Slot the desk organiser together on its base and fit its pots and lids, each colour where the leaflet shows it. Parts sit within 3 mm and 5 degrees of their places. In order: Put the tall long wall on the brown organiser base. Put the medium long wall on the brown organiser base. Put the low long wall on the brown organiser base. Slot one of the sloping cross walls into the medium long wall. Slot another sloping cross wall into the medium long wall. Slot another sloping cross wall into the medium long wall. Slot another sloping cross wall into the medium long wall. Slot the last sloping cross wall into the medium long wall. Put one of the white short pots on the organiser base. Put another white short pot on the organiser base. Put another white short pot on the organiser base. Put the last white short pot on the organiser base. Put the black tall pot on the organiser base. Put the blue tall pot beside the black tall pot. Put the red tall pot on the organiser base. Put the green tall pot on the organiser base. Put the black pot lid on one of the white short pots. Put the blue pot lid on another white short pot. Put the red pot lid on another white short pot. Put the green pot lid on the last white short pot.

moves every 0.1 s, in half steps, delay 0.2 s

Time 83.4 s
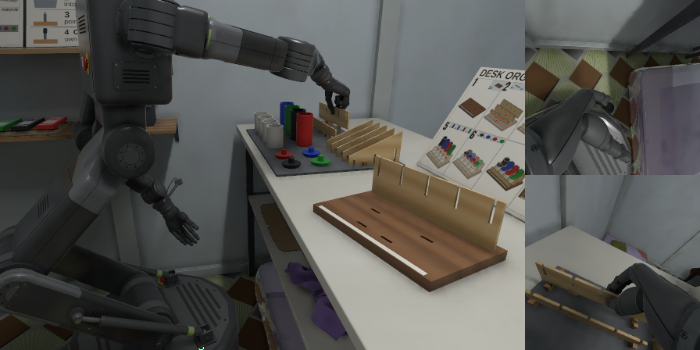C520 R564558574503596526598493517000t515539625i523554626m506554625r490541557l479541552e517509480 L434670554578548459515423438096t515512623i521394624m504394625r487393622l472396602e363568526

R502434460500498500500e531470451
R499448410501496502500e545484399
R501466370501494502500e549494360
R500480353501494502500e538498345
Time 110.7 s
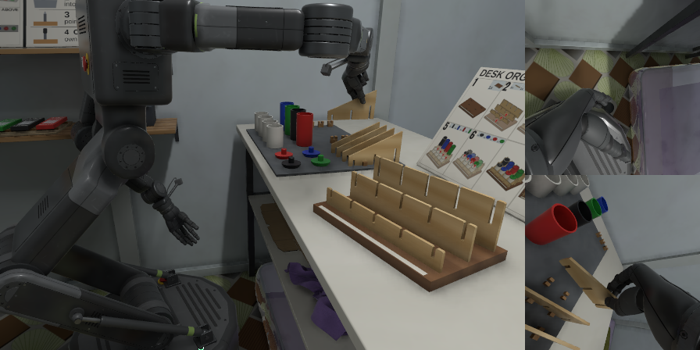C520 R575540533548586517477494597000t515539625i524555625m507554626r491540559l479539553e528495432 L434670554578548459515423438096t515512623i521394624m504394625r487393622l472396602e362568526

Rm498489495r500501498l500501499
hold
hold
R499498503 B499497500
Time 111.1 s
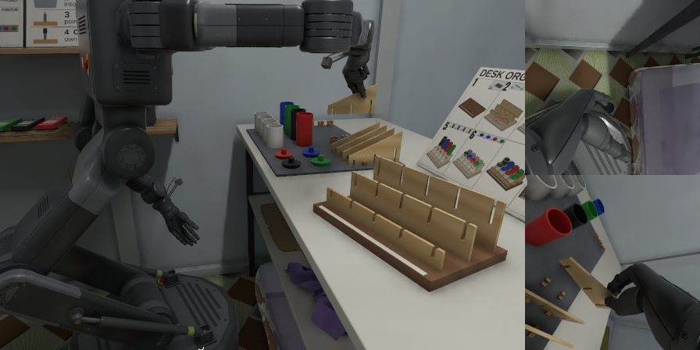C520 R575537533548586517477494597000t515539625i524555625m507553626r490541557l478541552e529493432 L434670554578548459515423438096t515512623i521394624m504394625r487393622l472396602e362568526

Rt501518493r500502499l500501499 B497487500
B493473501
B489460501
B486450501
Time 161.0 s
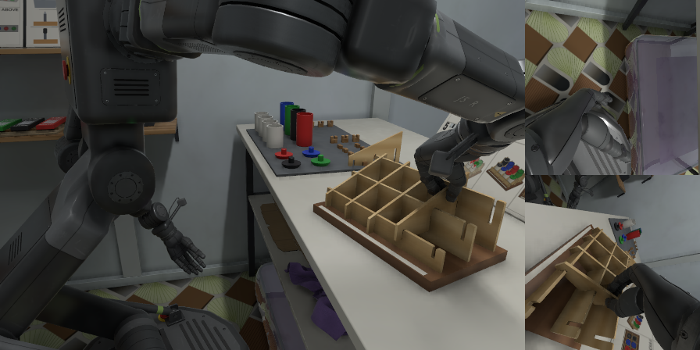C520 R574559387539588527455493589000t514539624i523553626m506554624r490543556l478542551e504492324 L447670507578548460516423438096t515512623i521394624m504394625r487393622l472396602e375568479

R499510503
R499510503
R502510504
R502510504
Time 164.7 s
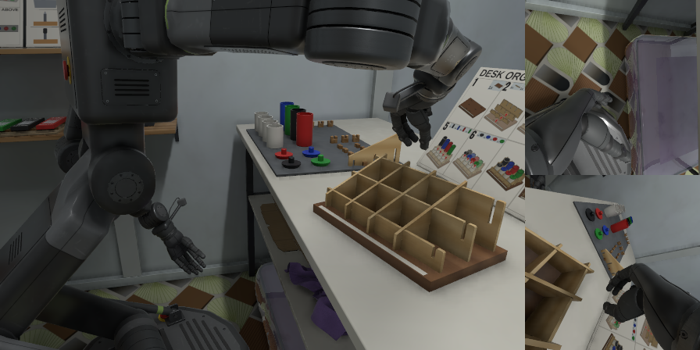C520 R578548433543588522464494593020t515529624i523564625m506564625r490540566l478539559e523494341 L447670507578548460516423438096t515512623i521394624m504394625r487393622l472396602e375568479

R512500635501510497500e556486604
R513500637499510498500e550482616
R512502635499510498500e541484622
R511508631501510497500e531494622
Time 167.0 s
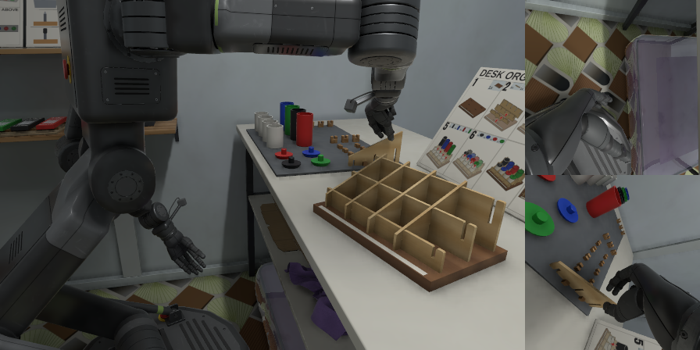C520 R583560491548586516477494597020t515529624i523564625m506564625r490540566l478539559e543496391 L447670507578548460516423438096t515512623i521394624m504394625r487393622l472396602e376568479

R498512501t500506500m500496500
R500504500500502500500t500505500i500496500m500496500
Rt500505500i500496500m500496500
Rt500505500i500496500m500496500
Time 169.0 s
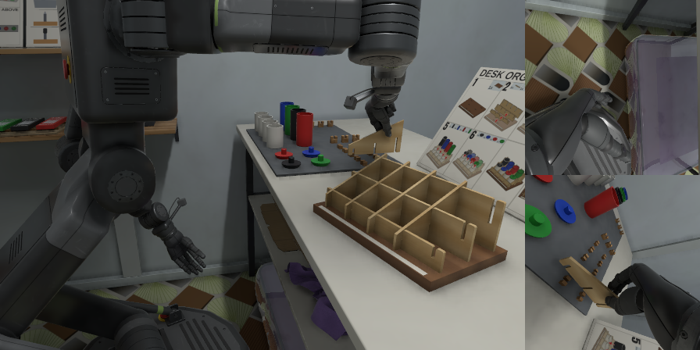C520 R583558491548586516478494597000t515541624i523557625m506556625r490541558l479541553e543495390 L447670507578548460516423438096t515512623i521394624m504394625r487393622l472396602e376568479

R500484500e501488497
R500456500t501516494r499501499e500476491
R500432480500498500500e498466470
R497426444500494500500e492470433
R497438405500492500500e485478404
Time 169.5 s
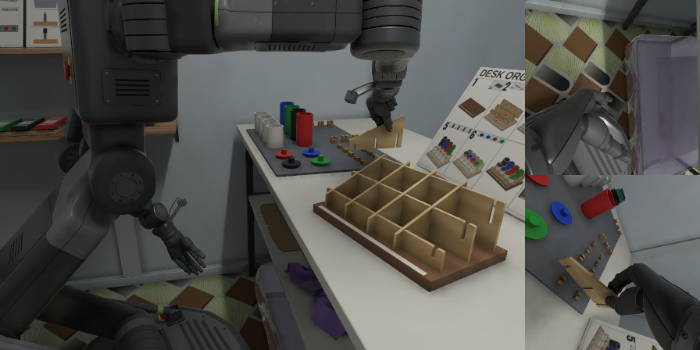C520 R583552491548586516478494597000t515541624i523556625m506556625r490542556l478541551e543493390 L447670507578548460516423438096t515512623i521394624m504394625r487393622l472396602e375568478

R497460381500492500500e476494388
R498474369499490503500e466504384
R498484367499490503500e459512389
R498484367498490501500e449510391
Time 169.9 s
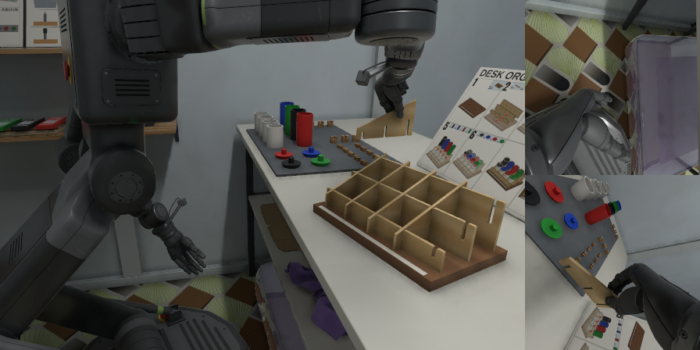C520 R583541471547586519473494596000t515541624i523556625m506556625r490542556l478541551e540488372 L447670507578548460516423438096t515512623i521394624m504394625r487393622l472396602e375568478

R497484366498490501500e443510398
R498480367498488501500e443504412
R498486367498488501500e440506420
R498482369498490501500
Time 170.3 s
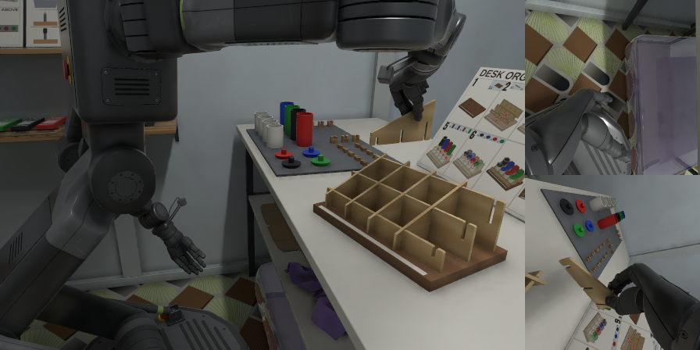C520 R582537443546586522466494594000t515541624i523556625m506556625r490542556l478541551e530490350 L447670507578548460516423438096t515512623i521394624m504394625r487393622l472396602e375568479

R498482369498490501500
R498484369499490503500
R499484367499490503500
R499482367498490501500
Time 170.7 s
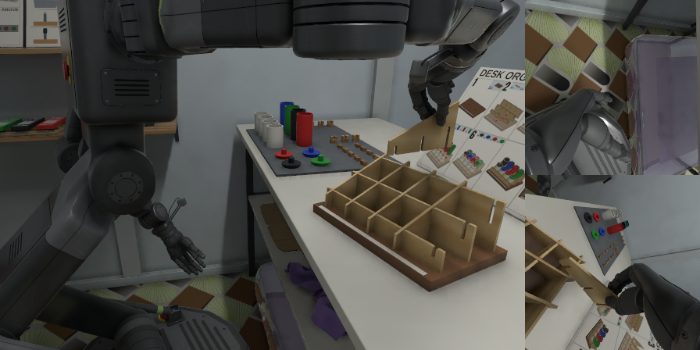C520 R582534416544586525459495591000t515541624i523556625m506556625r490542556l478541551e518491335 L447670507578548460516423438096t515512623i521394624m504394625r487393622l472396602e375568479

R499484367496490502500
R500490368496490502500
R500502373498490501500
R500522402498492501500
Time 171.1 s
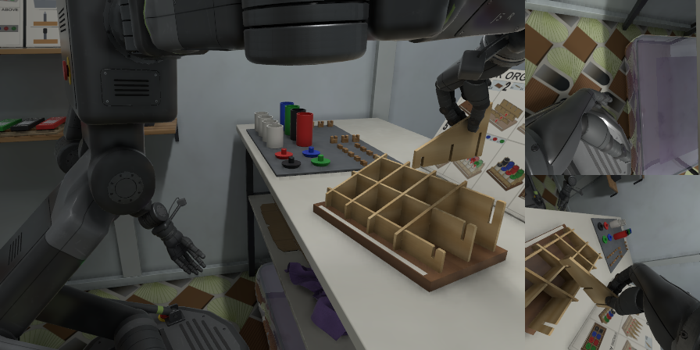C520 R581531389542587527453495588000t515541624i523556625m506556625r490542556l478541551e507492326 L447670507578548460516423438096t515512623i521394624m504394625r487393622l472396602e375568479

R501548449
R502552486
R503530501
hold
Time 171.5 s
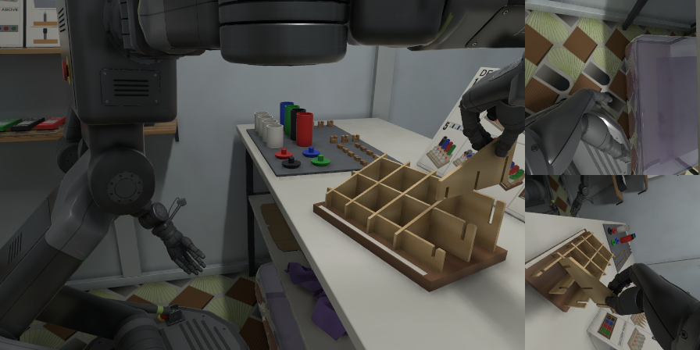C520 R581537372540587529449495586000t515541624i523556625m506556625r490542556l478541551e503492324 L447670507578548460516423438096t515512623i521394624m504394625r487393622l472396602e375568479

R499498503
hold
R501500502
R502510504
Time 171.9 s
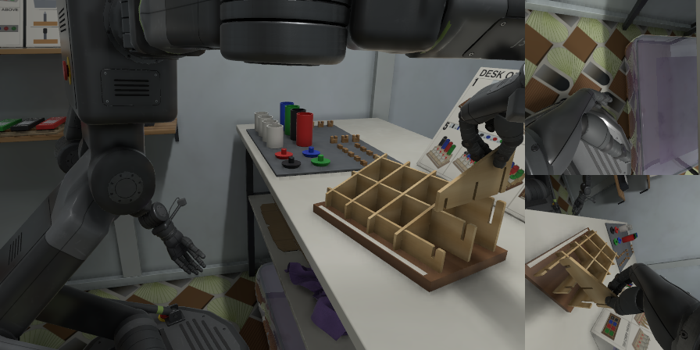C520 R581539372540587529449495586000t515541624i523556625m506556625r490542556l478541551e503492324 L447670507578548460516423438096t515512623i521394624m504394625r487393622l472396602e375568479

R500522504498500501500
R500534504
R499540503
R498542501
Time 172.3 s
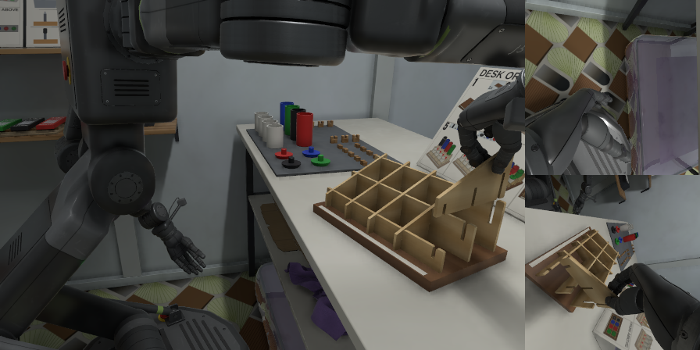C520 R581542372540587528449496586000t515541624i523556625m506556625r490542556l478541551e503492324 L447670507578548460516423438096t515512623i521394624m504394625r487393622l472396602e375568479

R498538501
R498524501
hold
hold
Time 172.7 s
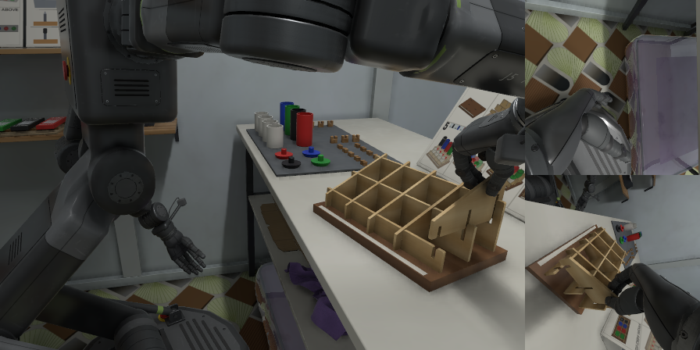C520 R581551372540587528449496586000t515541624i523556625m506556625r490542556l478541551e504492324 L447670507578548460516423438096t515512623i521394624m504394625r487393622l472396602e375568479

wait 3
R502496504
R502496505
hold
hold
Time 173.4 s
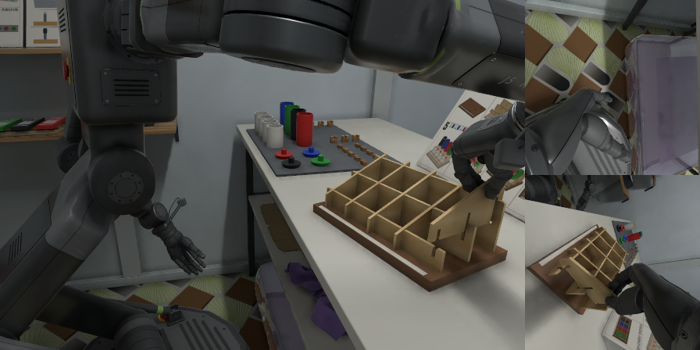C520 R581551372540587528449496586000t515541624i523556625m506556625r490542556l478541551e504492324 L447670507578548460516423438096t515512623i521394624m504394625r487393622l472396602e375568479

hold
R502500504
R502504504
R502508504502500499500
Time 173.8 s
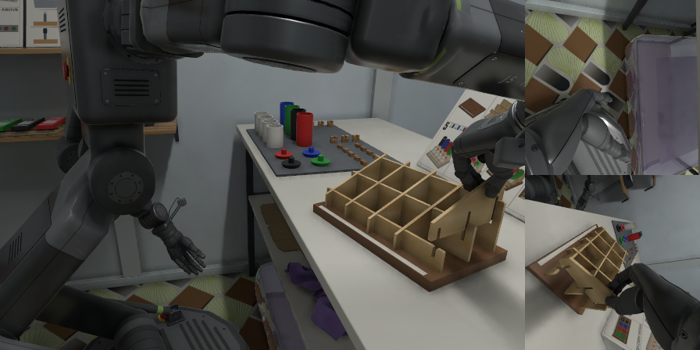C520 R581551372540587528449496586000t515541624i523556625m506556625r490542556l478541551e504492324 L447670507578548460516423438096t515512623i521394624m504394625r487393622l472396602e375568479

R501510502
R501510502
R501510502t500516494r500501500
R500508504
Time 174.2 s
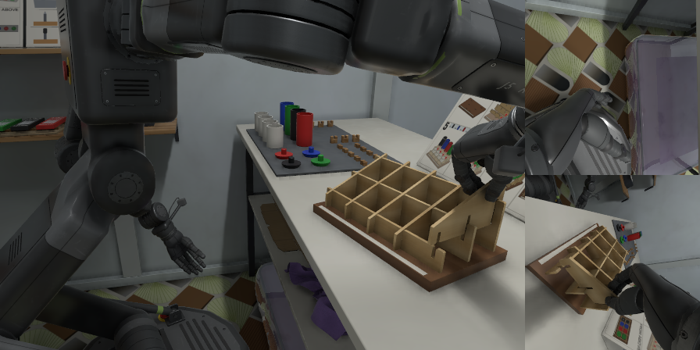C520 R581553372541587529449495586000t515541624i523556625m506556625r490542556l478541551e505492325 L447670507578548460516423438096t515512623i521394624m504394625r487393622l472396602e375568479

R500508504
R502510504
R502510504
R501510502
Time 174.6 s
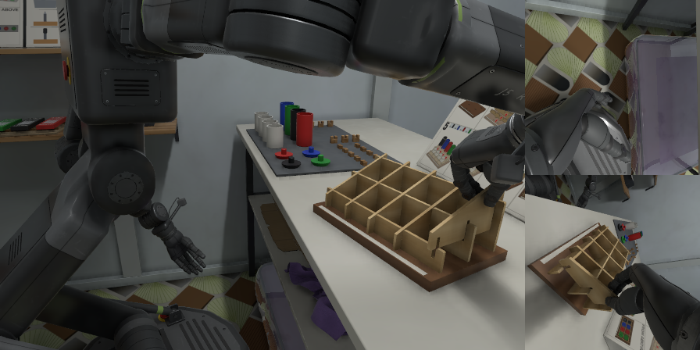C520 R581555373541587529449495586000t515541624i523556625m506555625r490543556l478541551e505493325 L447670507578548460516423438096t515512623i521394624m504394625r487393622l472396602e375568479

R501508502
R501508502
R499510503
R499510503
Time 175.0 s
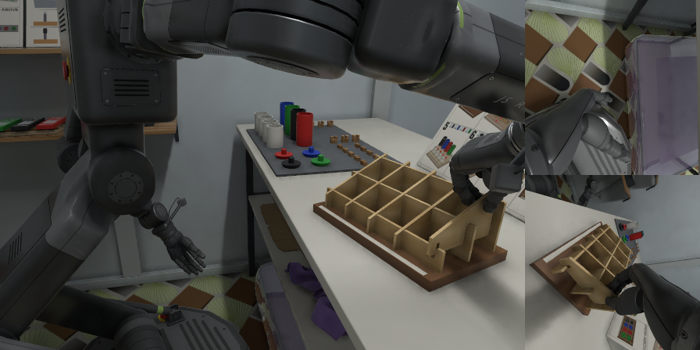C520 R581557373541587529449495586000t515541624i523556625m506555625r490543556l478541551e506493325 L447670507578548460516423438096t515512623i521394624m504394625r487393622l472396602e375568479

R501510502
R502508504
R502510504
R501508502
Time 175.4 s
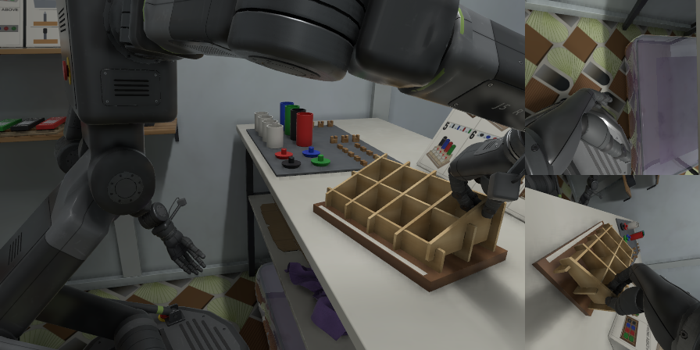C520 R581559372540587529449495586000t515541624i523556625m506555625r490543556l478541551e506493326 L447670507578548460516423438096t515512623i521394624m504394625r487393622l472396602e375568479

R499508503
R499508503
R500510504
R502508504
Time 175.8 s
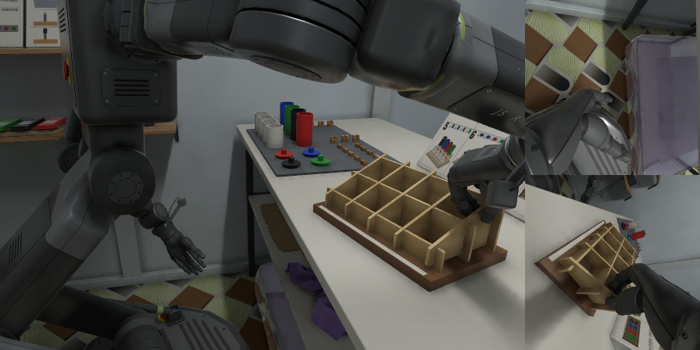C520 R581562373541587529449495586000t515541624i523556625m506555625r490543556l478541551e507493326 L447670507578548460516423438096t515512623i521394624m504394625r487393622l472396602e375568479

hold
R501500502
hold
hold
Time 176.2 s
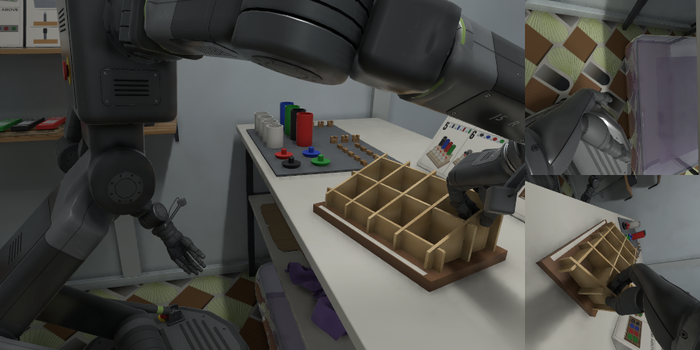C520 R581563373541587529449495586000t515541624i523556625m506555625r490543556l478541551e507494326 L447670507578548460516423438096t515512623i521394624m504394625r487393622l472396602e375568479

Rt500508497i500496498m500496498
Rt500499500i500499500m500499500
Ri500501500m500501500
Rt500499500i499502500m500502500
Rt500499500i500503500m500503500
Rt500498500i500503500m500503500
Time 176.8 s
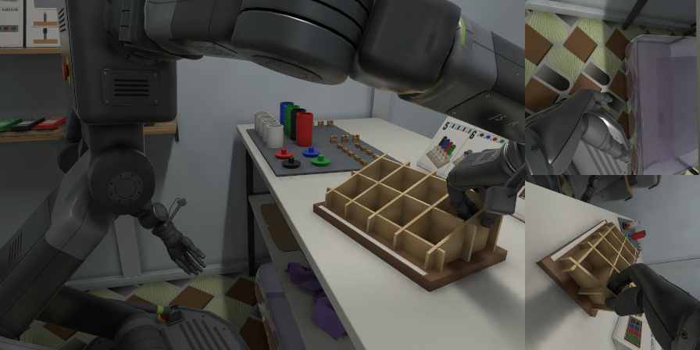C520 R581563373541587529449495586003t515539625i523557625m507556625r490543556l478541551e507494326 L447670507578548460516423438096t515512623i521394624m504394625r487393622l472396602e375568479

Rt500494500i500504500m500504500r500500503l500499501
Ri500502500m500502500r500499504l501498505
Ri501500500r500497505l500499504
Rr500498505l500499503
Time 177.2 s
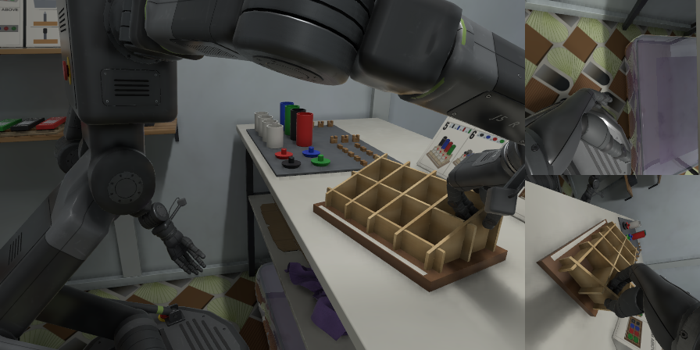C520 R581563373541587529449495586011t515535625i523561625m507560625r490543558l478541552e507494327 L447670507578548460516423438096t515512623i521394624m504394625r487393622l472396602e375568479

Rr500500504l500500502
Rr500501503
Rr500500502l501500502
Rr500500502
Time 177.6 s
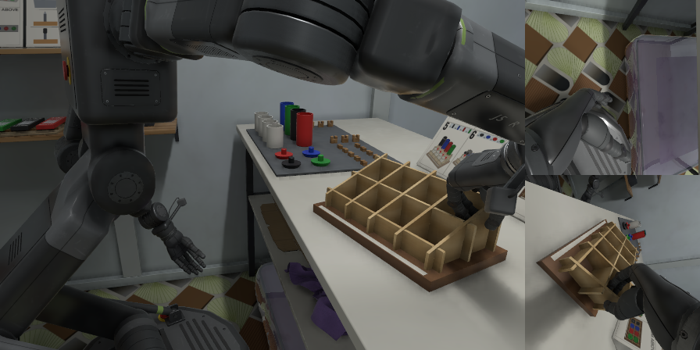C520 R581563373541587529449495586013t515533625i524560625m507561625r490541563l478540556e507494327 L447670507578548460516423438096t515512623i521394624m504394625r487393622l472396602e375568479

Rl500500502
R499494503r500500501
R499474503l500500501
R501452502
R502440504
R501442502
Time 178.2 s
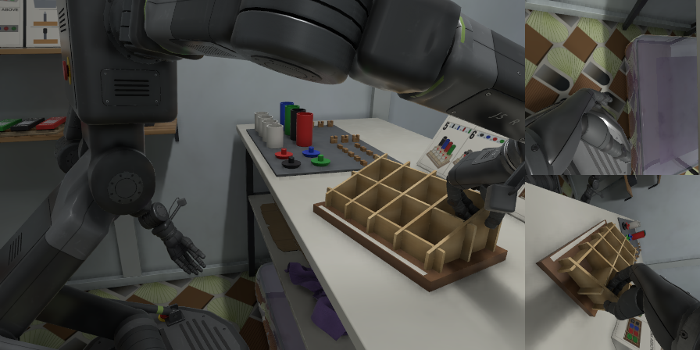C520 R581561372541587529449495586013t515533625i524560625m507561625r490541566l478540559e507493326 L447670507578548460516423438096t515512623i521394624m504394625r487393622l472396602e375568479

R501462502
R502484504
hold
hold
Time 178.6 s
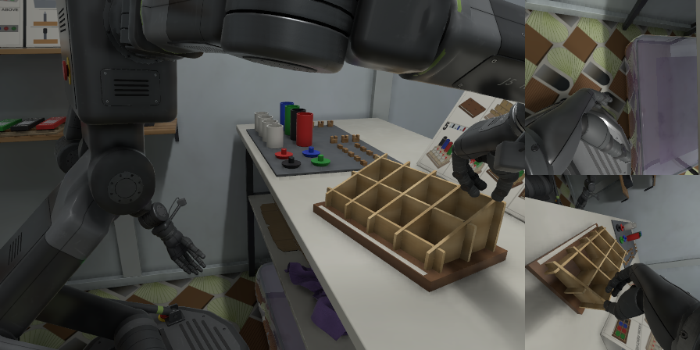C520 R581551372541587529449495586013t515533625i524560625m507561625r490541566l478539559e504492325 L447670507578548460516423438096t515512623i521394624m504394625r487393622l472396602e375568479

R499498503
R499498503
B500503501
B499512503
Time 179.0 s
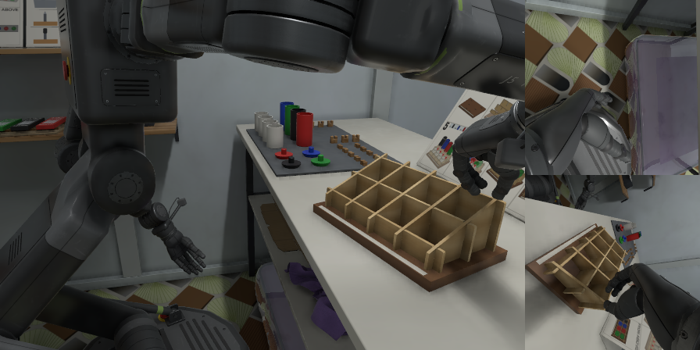C520 R581551373541587529449495586013t515533625i524560625m507561625r490541566l478539559e505492325 L447670507578548460516423438096t515512623i521394624m504394625r487393622l472396602e375568479

B498526506
B497540510
B497550513
B496558514
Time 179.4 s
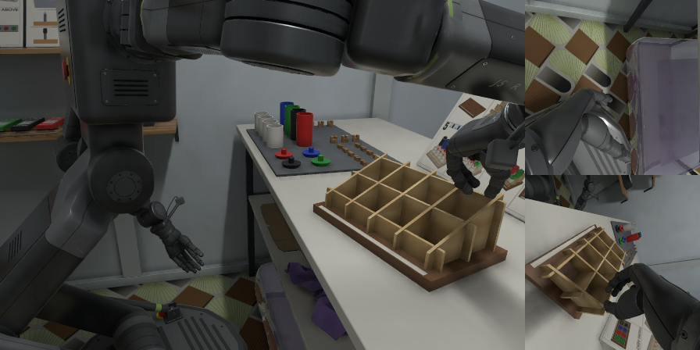C520 R579551377540587529448495586013t515533625i524560625m507561625r490541566l478539559e502492329 L444670511578549461516423438096t515512623i521394624m504394625r487393622l472396602e372568482

B496562515
B496563516
B496560515
B496555513
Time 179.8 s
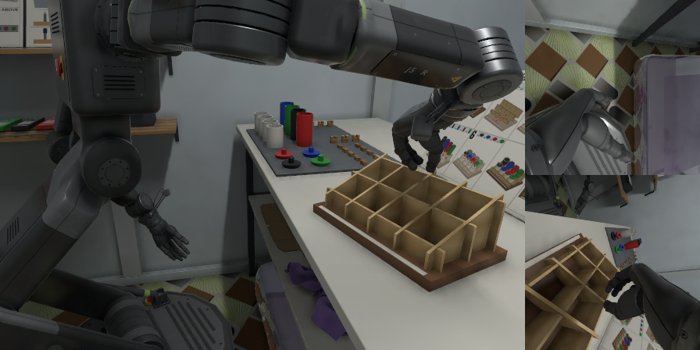C520 R567550404539587531445495583013t515533625i524560625m507561625r490541566l478539559e493492352 L427670531580548464519423439096t515512623i521394624m504394625r487393622l472396602e357568500

B496547512
B497535509
B499522506
hold
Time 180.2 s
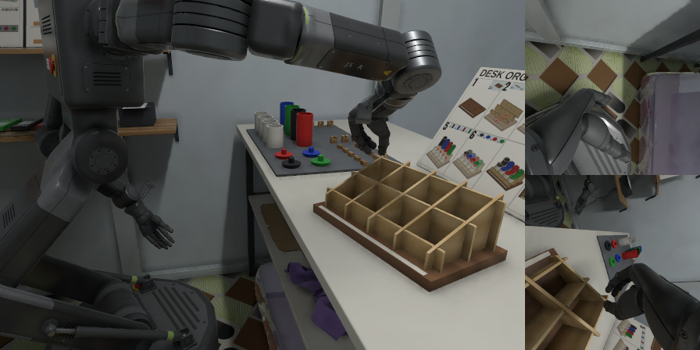C520 R555550429538587532442496581013t515533625i524560625m507561625r490541566l478539559e483492374 L409670551581548467521423440096t515512623i521394624m504394625r487393622l472396602e341568516

hold
hold
hold
hold
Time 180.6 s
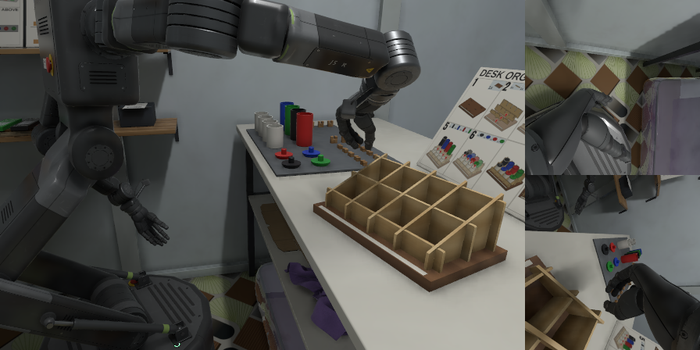C520 R552551435538587532441496580013t515533625i524560625m507561625r490541566l478539559e481492380 L405670555581548468522423440096t515512623i521394624m504394625r487393622l472396602e337568520

hold
hold
hold
R490500531501510506500t500497500i500503500m500503500
